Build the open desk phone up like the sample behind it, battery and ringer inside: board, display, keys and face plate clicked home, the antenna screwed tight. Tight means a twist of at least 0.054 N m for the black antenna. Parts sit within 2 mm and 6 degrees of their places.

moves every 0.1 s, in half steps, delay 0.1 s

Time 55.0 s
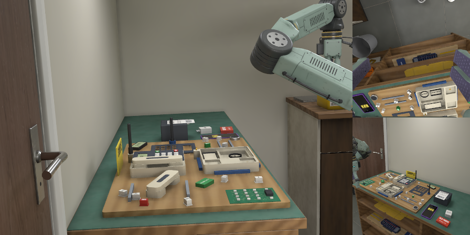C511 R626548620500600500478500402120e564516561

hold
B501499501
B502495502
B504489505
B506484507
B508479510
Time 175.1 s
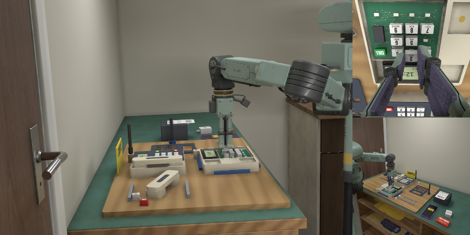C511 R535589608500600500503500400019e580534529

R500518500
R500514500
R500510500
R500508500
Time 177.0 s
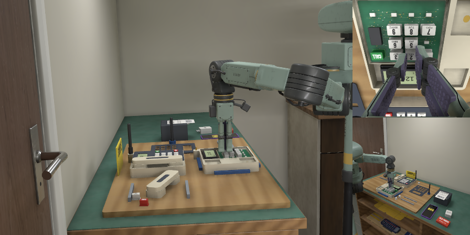C511 R535593608500600500502500400009e579536529

hold
hold
R500504500
R500508500
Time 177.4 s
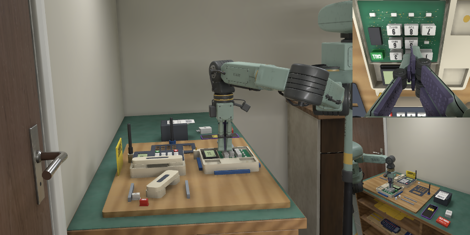C511 R535593608500600500502500400000e579536529

R500510500
R500508500
R500508500
R500512500
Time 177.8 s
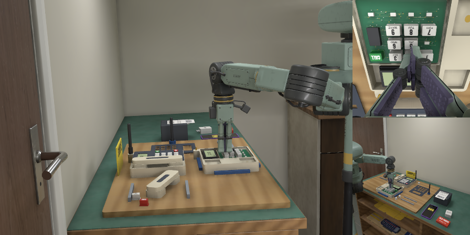C511 R535594608499600500502500400000e579536529

hold
hold
hold
R500502500
R499492497500498500522
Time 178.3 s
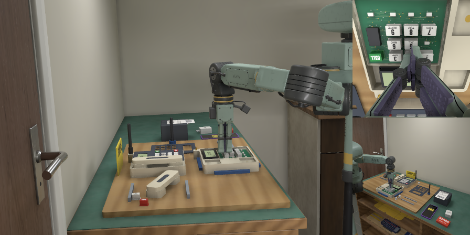C511 R535594608500600500502500400000e579537529

R487478481500490500500
R472468457500482500500
R450474429500470500500
R434486406500460500500
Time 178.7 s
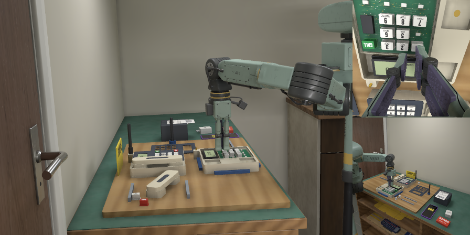C511 R529589600500600500515500401022e583535527

R429494395500454500500
R429498393500452500500
R428500392500448500500
R426500391497446501500
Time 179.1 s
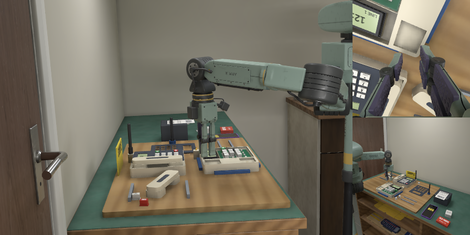C511 R516588580500600501544501410028e587536526

R425500393497444501500
R426500396497444501500
R425502393499444502500
R426502391497446501500
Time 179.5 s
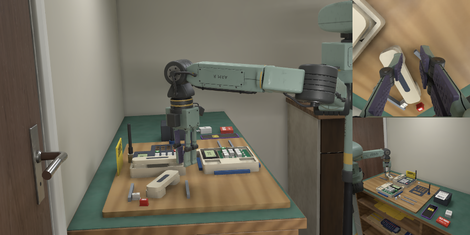C511 R498588554501600501580500440028e583536527

R428502396497450501500
R428502396496450503500
R428506396496454503500
R431510403497460501500
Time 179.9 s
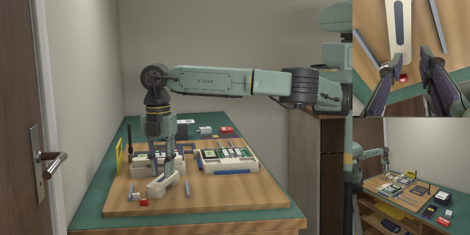C511 R483588532501600501596500471028e572538533

R446520427497470501500
R466524455496480503500
R482514478
hold
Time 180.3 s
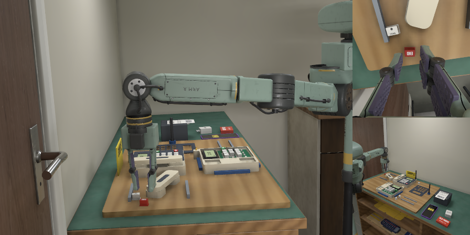C511 R475592521501600501599500487028e563541540

hold
R500500500
R500502500500500500500
R500512500
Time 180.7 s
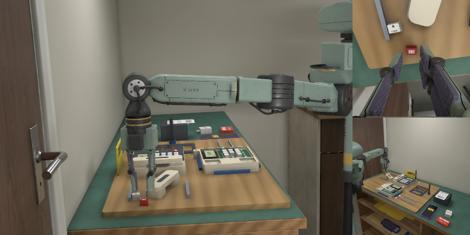C511 R475592521500600500599500487028e562541540

R499524502
R499530502
R499528502
R500522500
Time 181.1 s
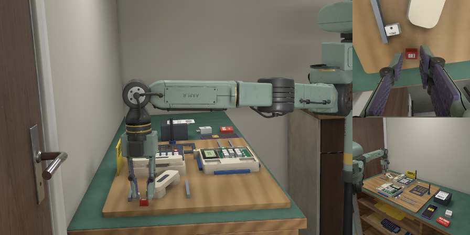C511 R474597521500600500599500487028e562543539

R500512500
hold
R500500500500498500489
hold
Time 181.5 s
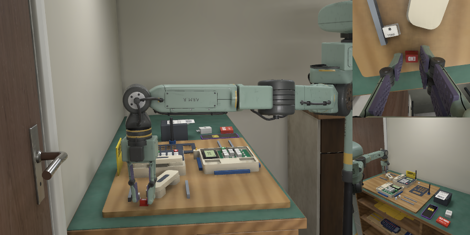C511 R474599521500600500599500487028e563545539

R500500500500500500500
hold
R500500500500500500495
hold
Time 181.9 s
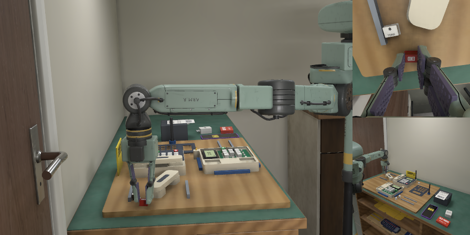C511 R474599521500600500599500488020e563545539

hold
R500492500
R501482503
R505462507500502500500
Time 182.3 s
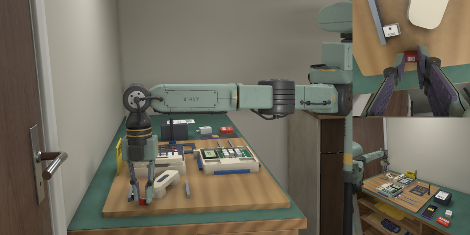C511 R475598521500600500599500488019e563544539

R514446518500504500500
R533448547500516500500
R557462576500528500500
R570480594503534499500
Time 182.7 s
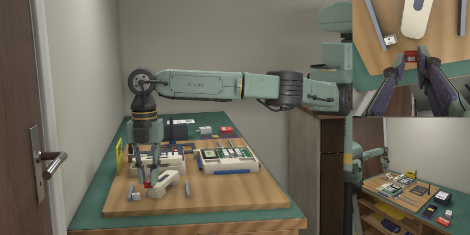C511 R481588530499600499597501477019e571537534

R578494602504538497500
R575500603504540497500
R575500603501542498500e547486481
R574500604501544498500
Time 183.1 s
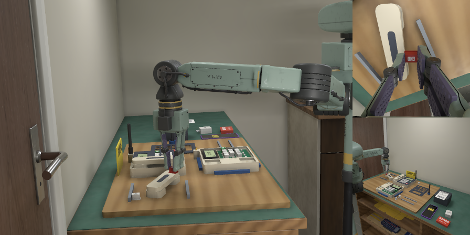C511 R496587549499600499588500453019e582535528

R576500605503546499500
R577500603504548497500
R575500603502548496500
R575500607501548498500
